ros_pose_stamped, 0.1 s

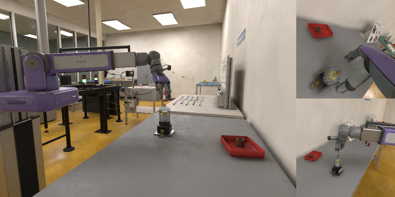R 669 29 193, 3 2 -100, 35 -94 0, 71, tips 15 5 122, 24 90 123, 6 91 123, -9 31 78, -18 32 70. Base. Camera 642 -842 312, -7 99 -14, 100 7 -1
pose: {position: {x: 0.6687, y: 0.0288, z: 0.1930}, orientation: {x: -0.984, y: -0.180, z: -0.018, w: 0.005}}
gripper: {position: 0.0708}
thumb: {thumb_x: 0.0146, thumb_y: 0.0047, thumb_z: 0.1220}
index: {index_x: 0.0236, index_y: 0.0904, index_z: 0.1226}
middle: {middle_x: 0.0065, middle_y: 0.0906, middle_z: 0.1233}
ring: {ring_x: -0.0088, ring_y: 0.0311, ring_z: 0.0779}
little: {little_x: -0.0183, little_y: 0.0319, little_z: 0.0699}
base: {forward: 0.0000, left: 0.0000, turn_left: 0.000}

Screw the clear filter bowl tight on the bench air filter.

pose: {position: {x: 0.6683, y: 0.0292, z: 0.2121}, orientation: {x: -0.964, y: -0.263, z: -0.044, w: 0.012}}
thumb: {thumb_x: 0.0147, thumb_y: 0.0048, thumb_z: 0.1221}
index: {index_x: 0.0236, index_y: 0.0904, index_z: 0.1231}
middle: {middle_x: 0.0065, middle_y: 0.0908, middle_z: 0.1233}
ring: {ring_x: -0.0090, ring_y: 0.0310, ring_z: 0.0770}
little: {little_x: -0.0180, little_y: 0.0324, little_z: 0.0701}
